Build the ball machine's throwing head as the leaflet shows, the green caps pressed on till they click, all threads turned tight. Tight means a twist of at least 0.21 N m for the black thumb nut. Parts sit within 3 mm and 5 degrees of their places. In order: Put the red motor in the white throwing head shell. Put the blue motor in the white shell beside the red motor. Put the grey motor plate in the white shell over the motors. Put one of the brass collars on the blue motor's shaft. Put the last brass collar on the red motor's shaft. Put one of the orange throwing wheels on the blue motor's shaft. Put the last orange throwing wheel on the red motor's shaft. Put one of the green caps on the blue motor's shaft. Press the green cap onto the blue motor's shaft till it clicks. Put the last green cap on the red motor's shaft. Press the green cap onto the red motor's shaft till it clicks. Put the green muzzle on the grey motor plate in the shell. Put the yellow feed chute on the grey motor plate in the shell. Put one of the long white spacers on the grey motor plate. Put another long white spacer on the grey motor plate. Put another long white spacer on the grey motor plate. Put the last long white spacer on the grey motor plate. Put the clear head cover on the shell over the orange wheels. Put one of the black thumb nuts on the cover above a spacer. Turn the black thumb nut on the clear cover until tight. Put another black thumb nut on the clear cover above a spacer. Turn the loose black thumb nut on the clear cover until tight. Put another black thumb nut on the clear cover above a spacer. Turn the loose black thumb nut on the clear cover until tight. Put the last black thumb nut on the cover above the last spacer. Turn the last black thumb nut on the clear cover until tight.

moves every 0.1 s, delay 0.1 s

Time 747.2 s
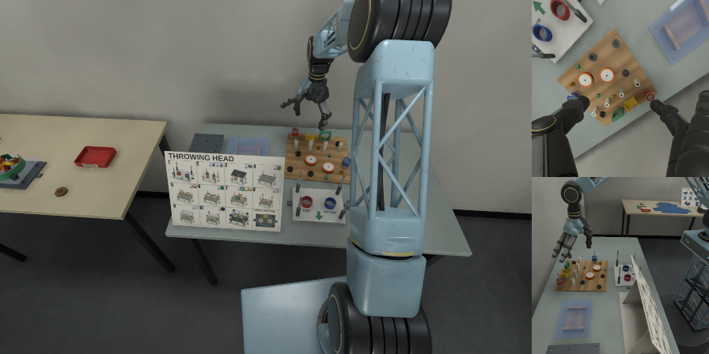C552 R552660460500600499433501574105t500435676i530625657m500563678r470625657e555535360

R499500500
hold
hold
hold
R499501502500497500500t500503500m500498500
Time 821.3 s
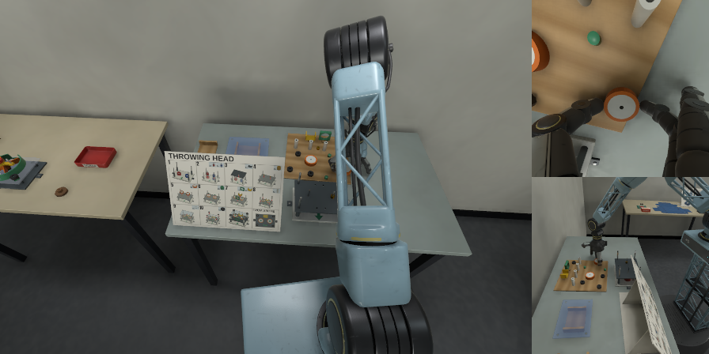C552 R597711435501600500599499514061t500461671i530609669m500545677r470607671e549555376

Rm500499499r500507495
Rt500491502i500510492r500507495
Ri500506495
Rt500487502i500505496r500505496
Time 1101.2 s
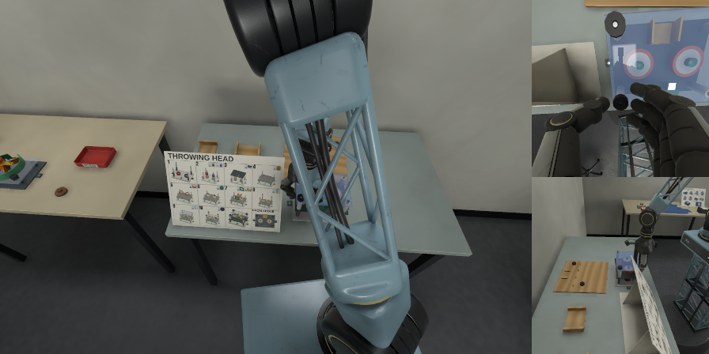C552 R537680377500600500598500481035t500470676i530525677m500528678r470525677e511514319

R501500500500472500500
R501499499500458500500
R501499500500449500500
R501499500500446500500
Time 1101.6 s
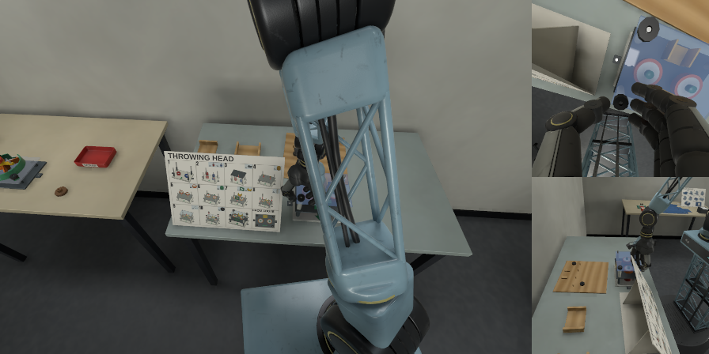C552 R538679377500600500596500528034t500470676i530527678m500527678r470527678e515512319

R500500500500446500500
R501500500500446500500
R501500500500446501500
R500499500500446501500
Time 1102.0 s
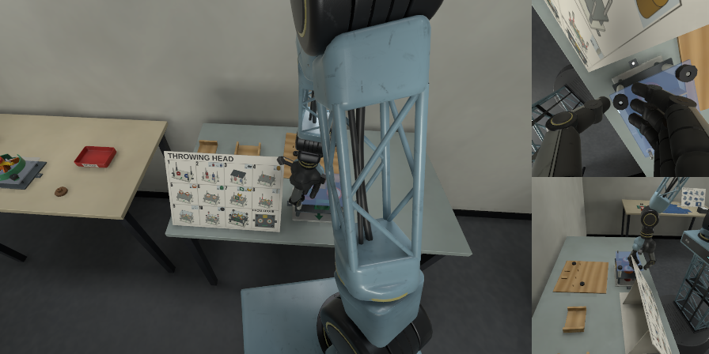C552 R538680377501600500547500588033t500471676i530527678m500527678r470527678e525510321

R501500500500452500500
R501500500500463500500
R500500500500477500500
R500499500500490500500
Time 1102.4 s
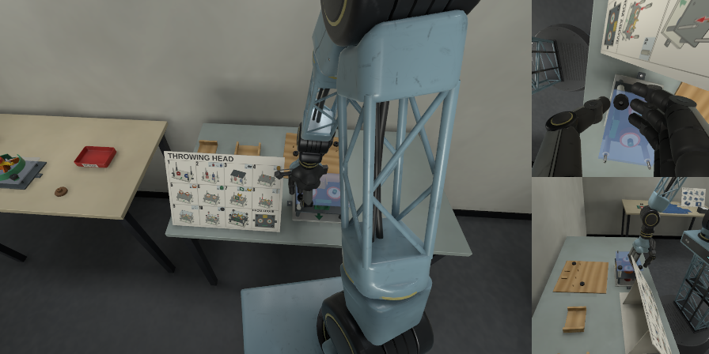C552 R538680377500600500486500599033t500471676i530527678m500527678r470527678e533509321

hold
hold
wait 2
Rt500503500i500497500m500496499r500497500
R500501500t500504500i500496500m500494499r500496500
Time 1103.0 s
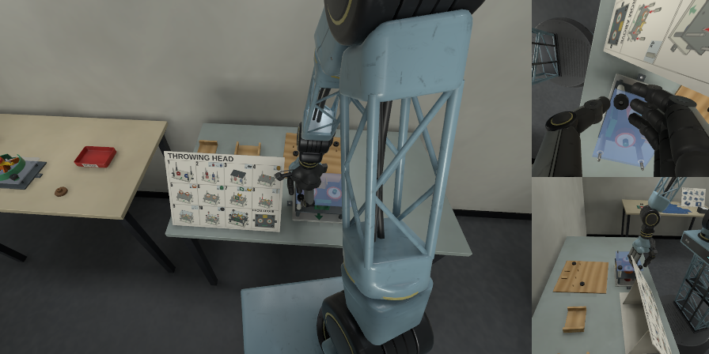C552 R538679377500600500481500598033t500471676i530527678m500527678r470527678e534508321

Rt500504500i500496500m500495500r500496500
Rt500504500i500496500m500496500r500496500
Rt500504500i500496500m500501500r500496500
Rt500501500i500501500m500499500r500501500
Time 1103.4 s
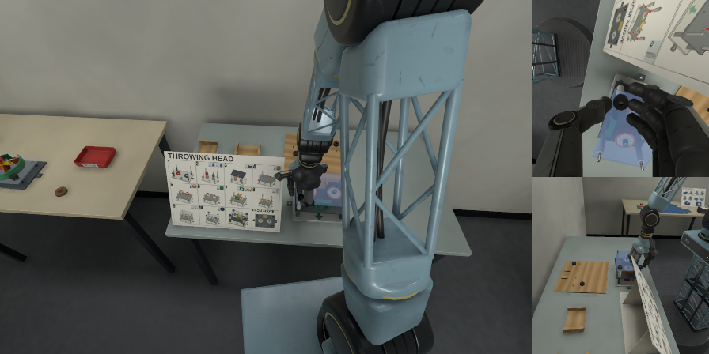C552 R538680377500600500481500598025t500475676i530522678m500523678r470522678e534509322

Rt500504499i500499500m500497499r500499500
Rt500507497i500498499m500494498r500498499
Rt500509496i500496498m500494498r500496498
Rt500510497i500495499m500492498r500495499
R500500500i500496499
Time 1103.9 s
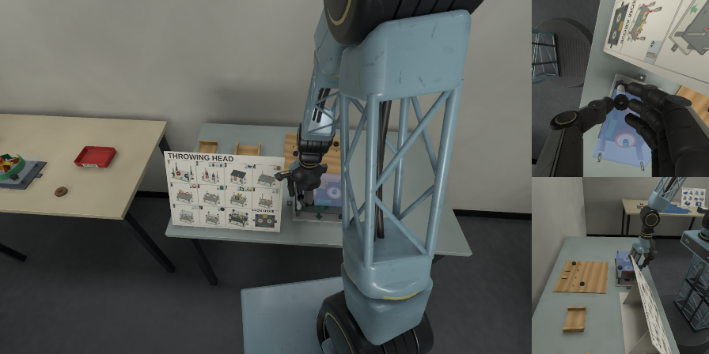C552 R538680377500600500481500598022t500478674i530519676m500523678r470519676e534509322

hold
R500500501500505500500i500498500m500490498r500498500
R500500501500514500500t500509497
R500500500500528500500t500510497i500498500r500498500
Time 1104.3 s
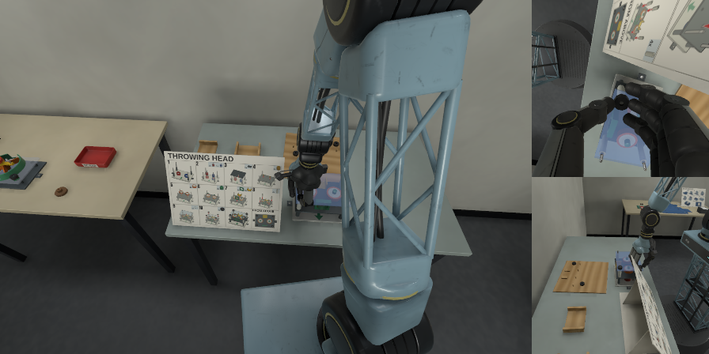C552 R538680377500600500487500599021t500479675i530516676m500523678r470516677e534509322

R500501500500543500500m500490497r500498499e481503499
R499501500500551500500
R499501501500554500500t500509497
R500501501500555500500t500507498i500501501m500491498r500501501
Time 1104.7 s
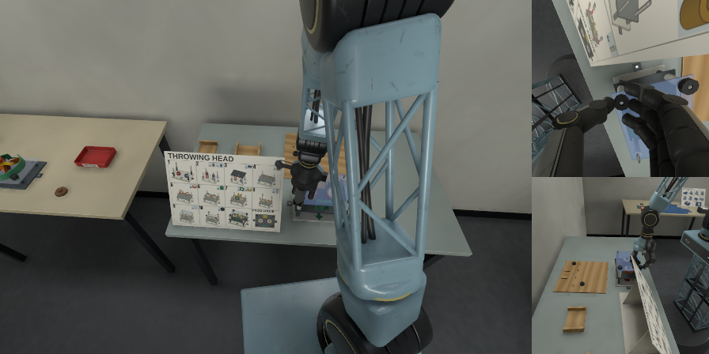C552 R538680377500600500547500588021t500479675i530514676m500523678r470514676e527509321

R500500501500555500500t500506498m500492498r500502501
R500500501500554500500t500506498
R500501501500554500500t500505498i500501500m500493498
R500501501499548499500t500504499i500502500r500502501e473508498
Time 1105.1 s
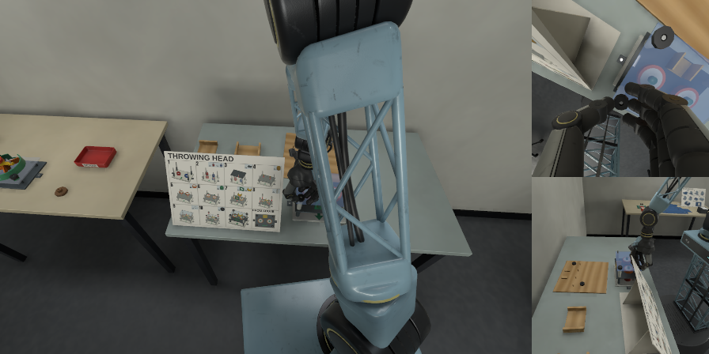C552 R537680377500600500598500518021t500478676i530516677m500523679r470516677e516512320

R500501500499537499500t500504499m500494499
R500501500500524500500
R501500500m500493498
R501501500500502500500
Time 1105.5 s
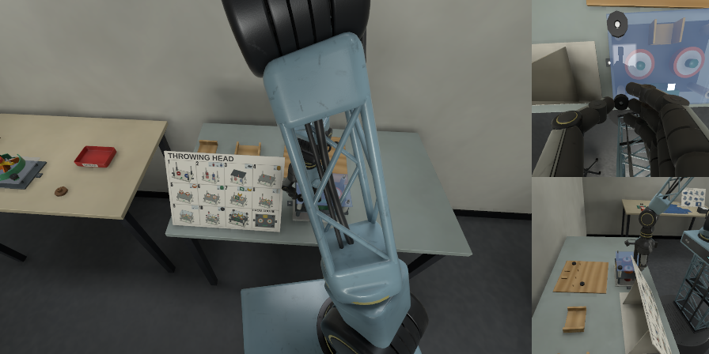C552 R537679377500600500598500480022t500478676i530517677m500523679r470517677e510514319

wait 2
Rt500502499m500497499
Rt500501500m500500501
Rt500499500i500501500m500501500
Rt500499500r500501500
Rt500498500i500502500m500501499r500502500
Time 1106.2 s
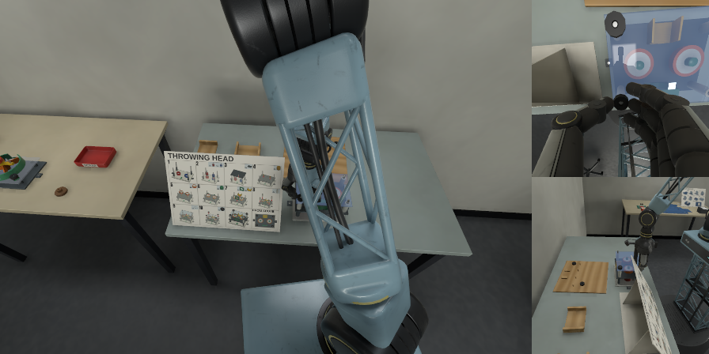C552 R537680377500600500598500480024t500476676i530518677m500524679r470517677e510514319

Ri500502500m500501500r500503500
Rt500495500i500506500m500505500r500506500
Rt500494500i500507501r500508501
Rt500496500m500503500
Ri500504501
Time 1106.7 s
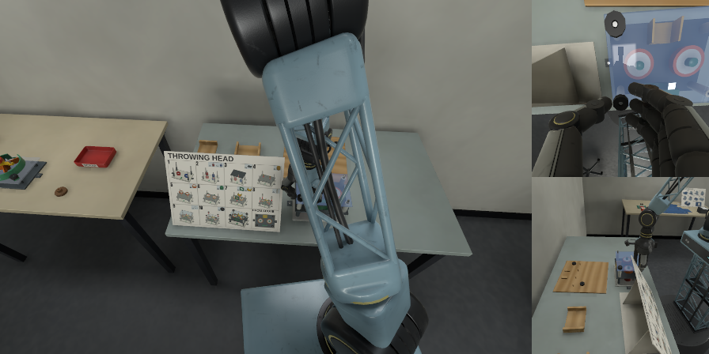C552 R537680377500600500598500480031t500473676i530523677m500527679r470522678e510514319

Rm500499499r500502500
hold
R500499500500495500500i500501500
R500499500500486500500
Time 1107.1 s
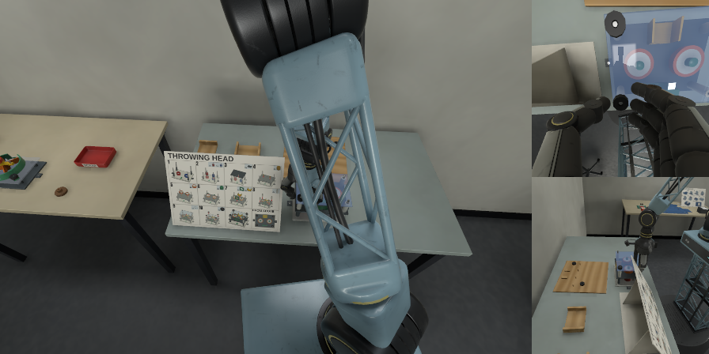C552 R537680377500600500599500483033t500471676i530526678m500527678r470526678e510514319

R501499500500472500500
R501499499500458500500e518494501
R501499499500449500500
R500500499500446501500
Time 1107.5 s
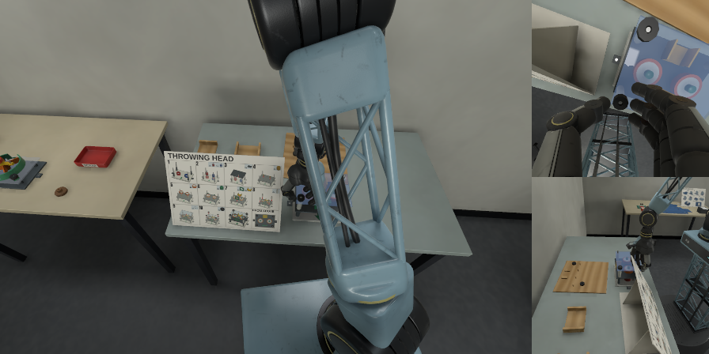C552 R538679377500600500596500528033t500471676i530527678m500527678r470527678e515512319

R501500500500446501500
R501500500500446500500
R500500500500446500500
R500500500500446501500
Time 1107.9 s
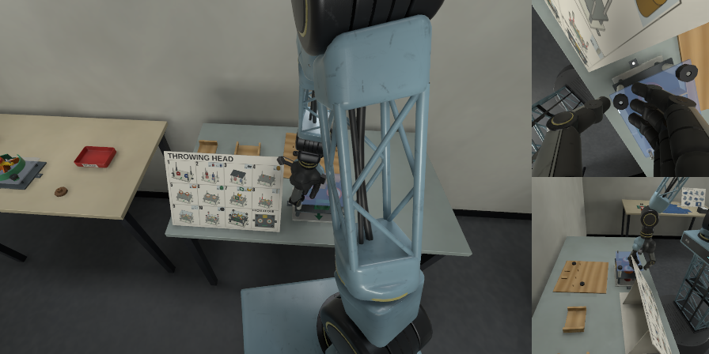C552 R538680377501600500547500588033t500471676i530527678m500527678r470527678e525510321

R501499501500452501500
R501499500500463500500
R500500500500477500500
R500500500500490500500
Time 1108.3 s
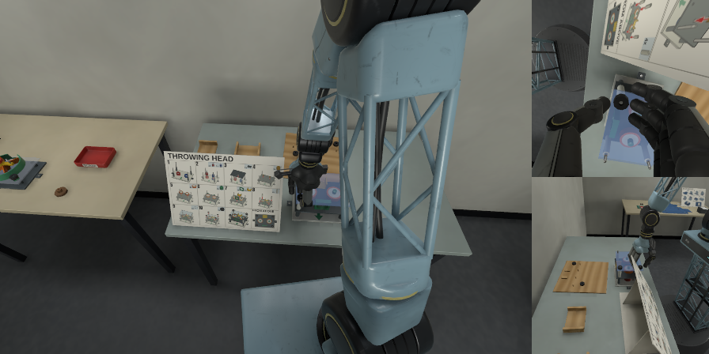C552 R538679377500600500486500599033t500471676i530527678m500527678r470527678e533509322

hold
hold
hold
Rt500504500i500496500m500497500r500496500
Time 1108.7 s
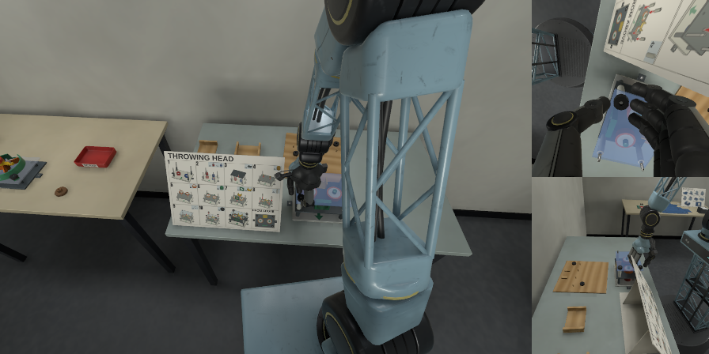C552 R538679377500600500481500598033t500471676i530527678m500527678r470527678e534509322

Rt500506500i500495500m500496500r500495500
R500501500i500495500m500496500r500495500
Rt500505500i500495500m500499500r500495500
Rt500502499i500499500r500499500
Rt500506497i500498499m500497499r500498499
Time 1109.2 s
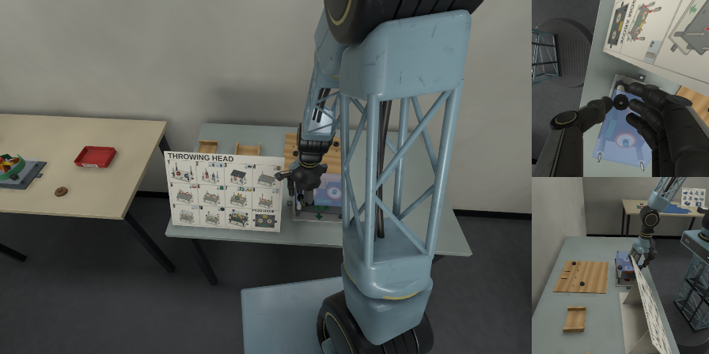C552 R538680377500600500482500598026t500476676i530522678m500524678r470522678e534509322

Rt500510496i500496498m500494498r500497498
Rt500510496r500496498
Rt500511496i500495498m500492498r500496498
R500500500500499500500i500497499r500497499
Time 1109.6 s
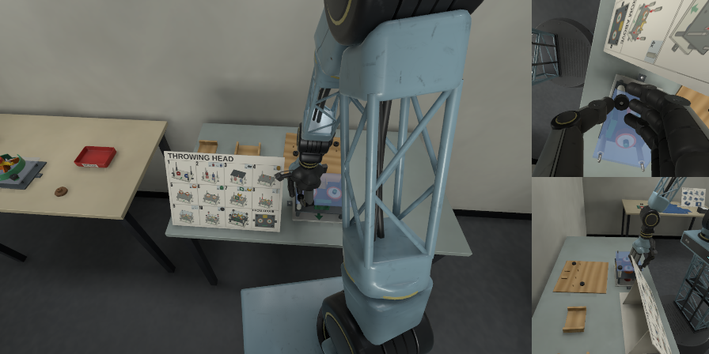C552 R538680377500600500482500598023t500478675i530518677m500525678r470518676e534509322

Rr500498500
Rt500509497m500491498
R500500501500506500500
R500500501500515500500r500499500e491501499
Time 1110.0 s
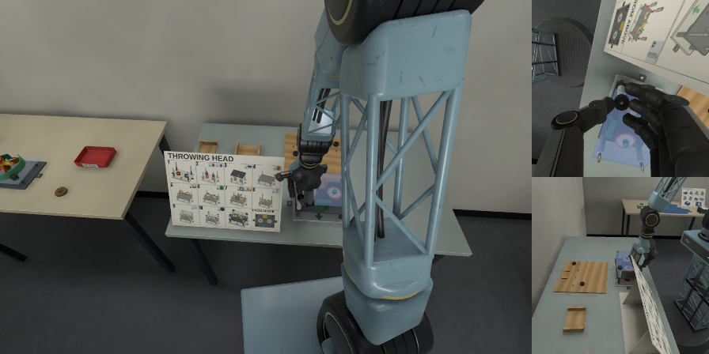C552 R538680377500600500481500598023t500479675i530515676m500525678r470516676e534509322

R499500500500529500500
R499500500500543500500t500510497i500499500
R500500500500551500500
R500500501500554500500m500490498
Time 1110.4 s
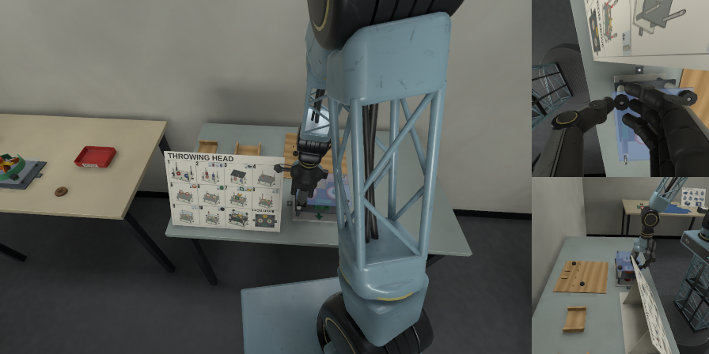C552 R538680377500600500529500596023t500479675i530515676m500524678r470515676e529509321

R500500501500555500500r500499500
R500500501500555500500i500499500
R500500501500555500500
R500500501500555499500e470508498
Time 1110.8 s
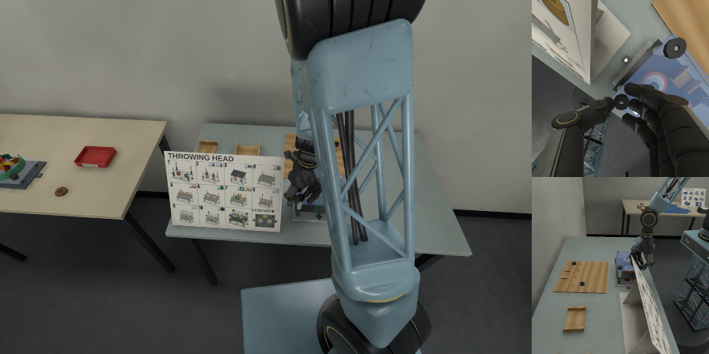C552 R538680377500600500588500547022t500478675i530514676m500524678r470514676e521511320

R500500501500548499500
R500501501500538500500t500509497i500501500m500491497r500501500
R501500500500524500500t500508498i500501501m500492498
R502500500500511500500t500507498i500502501r500501501
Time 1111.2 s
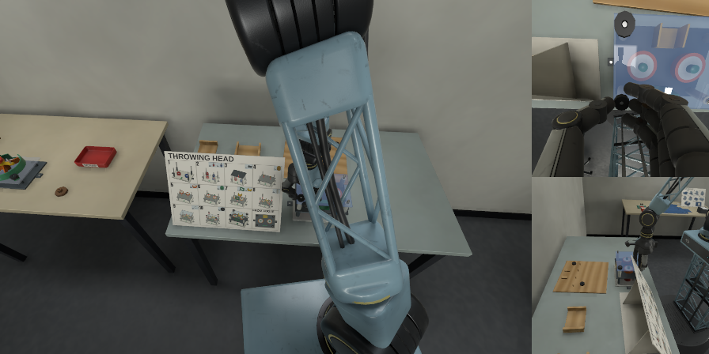C552 R537680377500600500599500485022t500478676i530514676m500524678r470514676e511514319

Rr500501501
Rt500506498r500501501
Rt500505498i500501500m500494498r500501500
Rt500503499m500497499
Rt500501500i500499500m500501500r500499500
Rt500500499i500501500r500501500
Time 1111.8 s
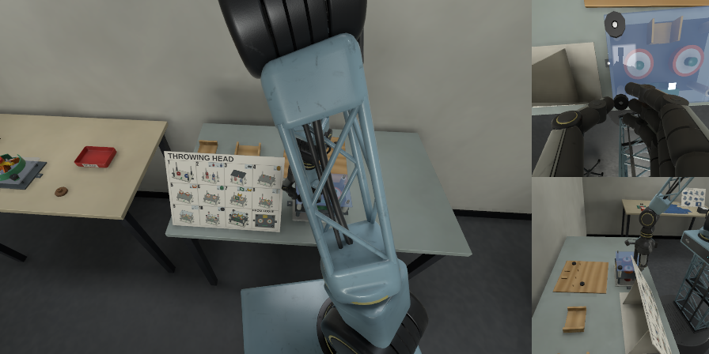C552 R537680377500600500598500480025t500477676i530516677m500525679r470516677e510514319

Rt500499500m500501500
Ri500502500m500501500r500502500
Rt500499500i500502500m500502500r500502500
Rt500496500i500505500m500505500r500505500
Rt500494500i500508501r500508501
Rt500494500i500508501m500502500r500508501
Rt500497500i500506501m500499500r500506501
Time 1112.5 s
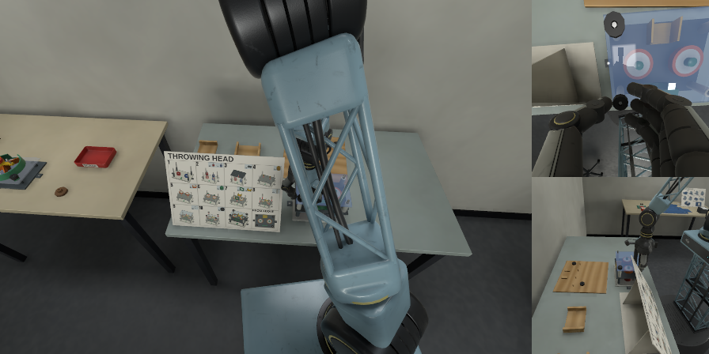C552 R538680377500600500598500480032t500473676i530521677m500529679r470521677e510514319

hold
Rt500501500
R500500500500495500500
R500500500500485500500r500501500
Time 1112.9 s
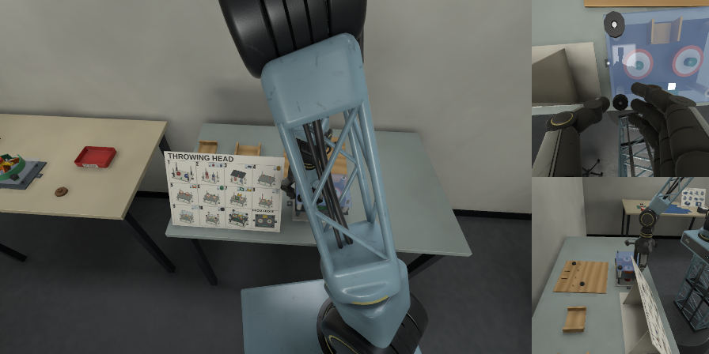C552 R538680377500600500598500480035t500470676i530526678m500528679r470526678e510514319

R500499500500472500500
R500499499500458500500
R501499499500449500500
R501499499500446500500e522495502
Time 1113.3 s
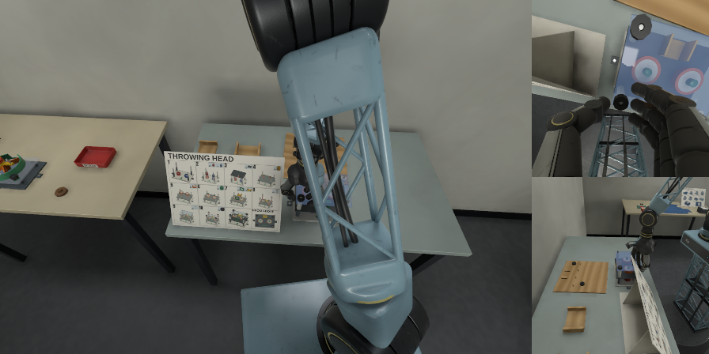C552 R538680377500600500598500519034t500471676i530526678m500528679r470527678e515512320

R501499500500446501500
R500500500500446501500
R501500500500446500500
R501500500500446500500
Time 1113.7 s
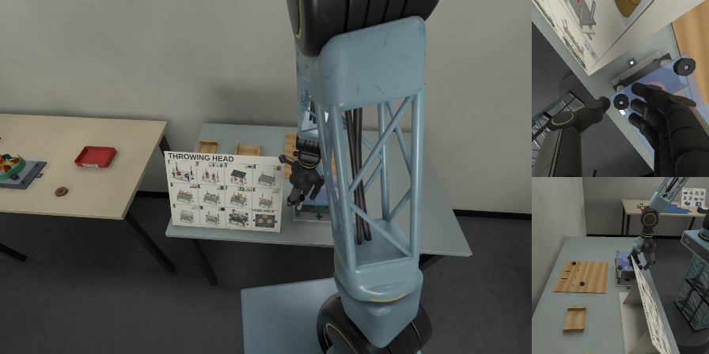C552 R538680377500600500556500583034t500471676i530526678m500528679r470527678e525510321

R500500500500452500500
R501500501500463500500
R500499500500477500500
R500499500499490500500
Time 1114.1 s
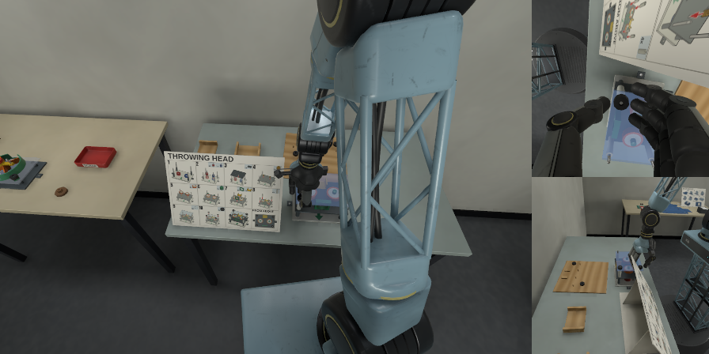C552 R538680377500600500490500600034t500471676i530526678m500528679r470527678e532509322

R500500500
hold
hold
Rt500504499i500497500m500495499r500497500
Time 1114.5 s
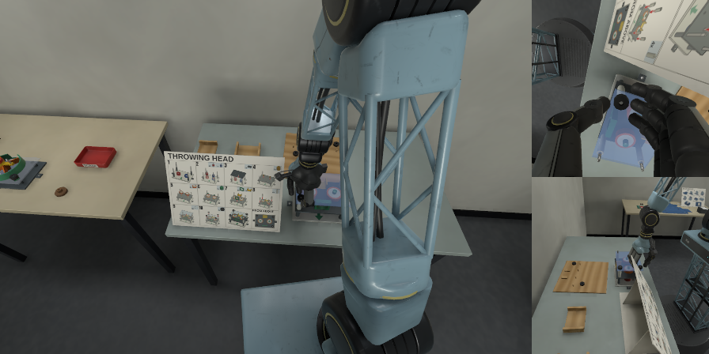C552 R538680377500600500481501598034t500471676i530526678m500528679r470527678e533509322

Rt500506499i500496500m500494499r500495500
hold
Rt500505500i500496500m500495500r500495500
Rt500499500i500501500m500499500r500501500
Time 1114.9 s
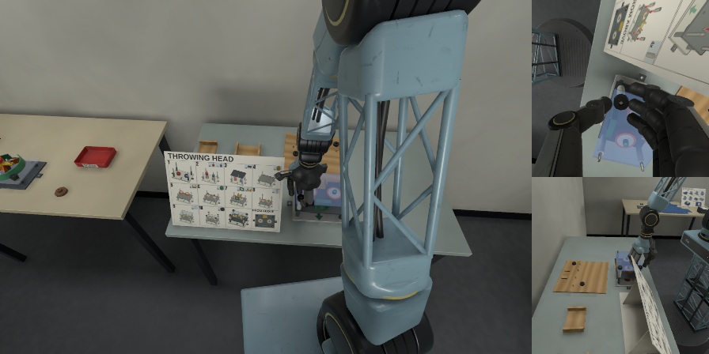C552 R538680377500600500481500598026t500475675i530523678m500524678r470523678e533509322

Rt500503499i500499500m500498499r500499499
Rt500507497i500498499m500496498r500498499
Rt500511496i500495498m500494498r500495498
Rt500509497
R500500500t500509497i500496499m500492498r500496499
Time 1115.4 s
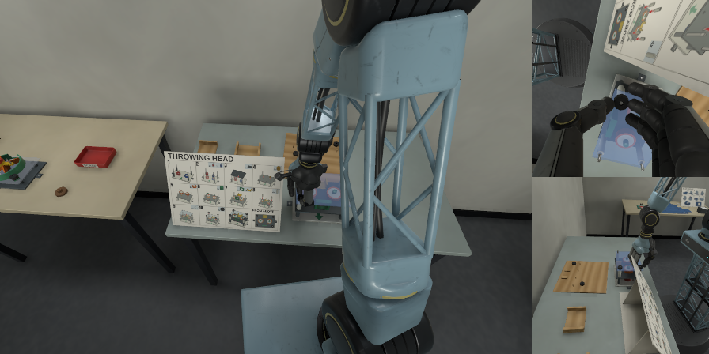C552 R538680377500600500481501598022t500478674i530520677m500523678r470520677e533509322

hold
Rr500498500
R500501500500505500500i500499500m500491498
R500501500500514500500i500499500r500499500
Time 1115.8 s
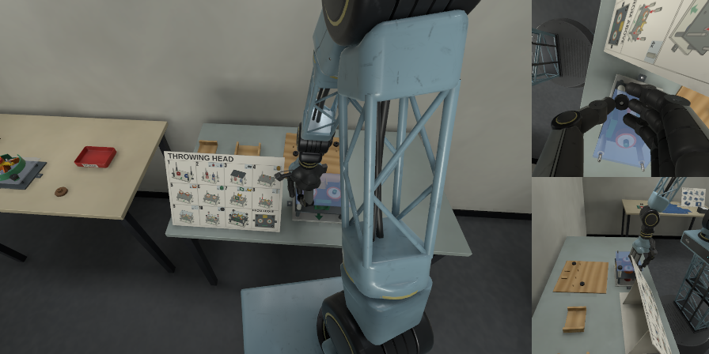C552 R538680377500600500482500598021t500479674i530517676m500523678r470516676e533509322

R500500500500528500500
R500500500500542500500
R500501500500551500500m500490497r500499500e477504497
R500501500500554500500
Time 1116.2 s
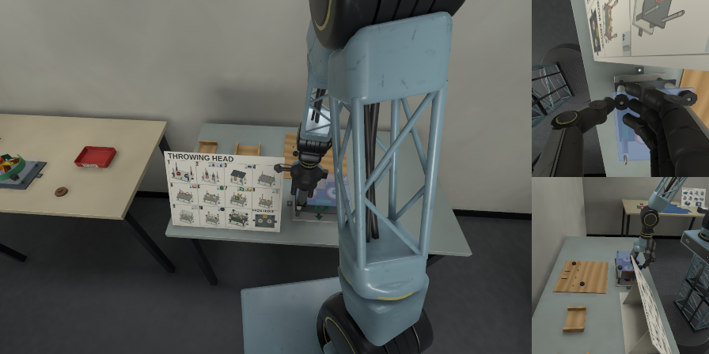C552 R538680377500600500529500596021t500479674i530516676m500523678r470516676e530509322

R499500500500554499500
R500500500500554499500
R500501500500554499500i500499500
R500501500500554500500
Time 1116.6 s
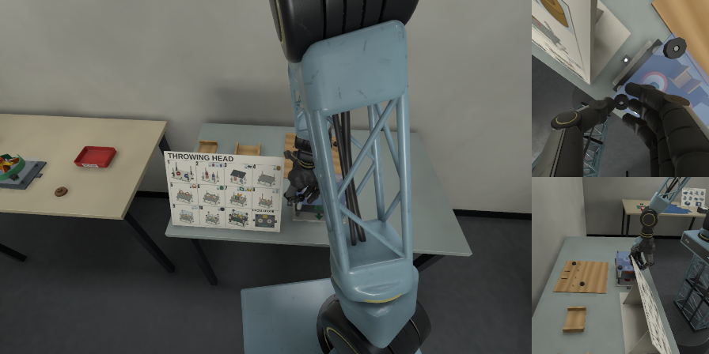C552 R538680377500600500589500546021t500479674i530516676m500523678r470515676e520511320

R500500501500548500500
R501500500500538500500
R501501500500524499500
hold
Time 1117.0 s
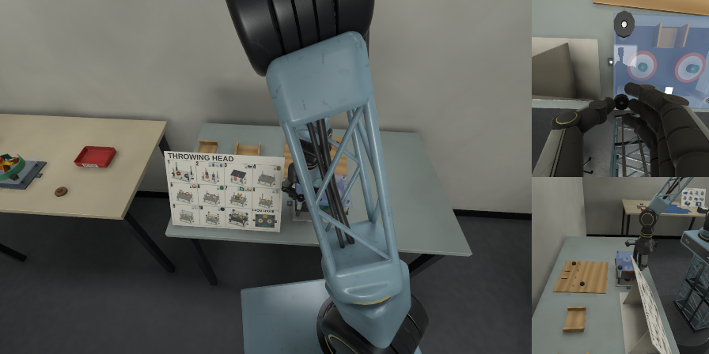C552 R537680377500600500599500485021t500479674i530515676m500523678r470515676e511513319

R501500500500502500500
hold
hold
Rt500504499m500495499
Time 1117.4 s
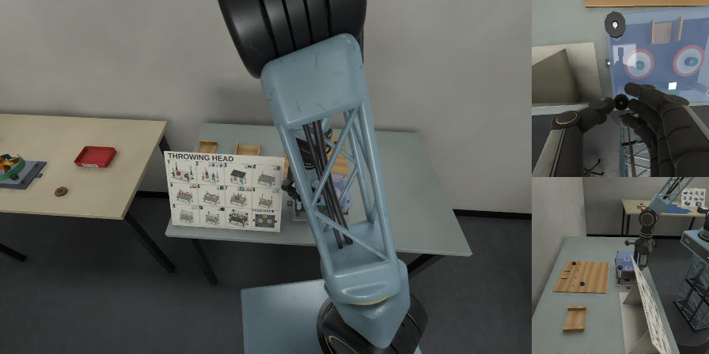C552 R537680377500600500598500480021t500479674i530515676m500523678r470515676e510514319

Rt500499500m500499500
Ri500501500m500501500r500501500
hold
Rt500500499i500502500m500502500r500502500
Rt500499500i500502500r500502500
Rt500496500i500504500m500504500r500504500
Rt500496500i500504500m500503500r500504500
Rt500496500m500501500
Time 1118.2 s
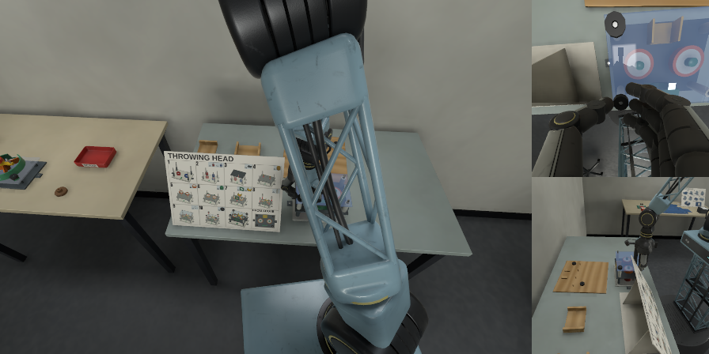C552 R537680377500600500598500480026t500476675i530517676m500525678r470517676e510514319

Rt500498500i500505501r500505501
R500500500500495500500t500499501i500505502r500505502
R500500499500485500500t500499501i500505502r500506502
R500499499500472500500t500499501i500504501
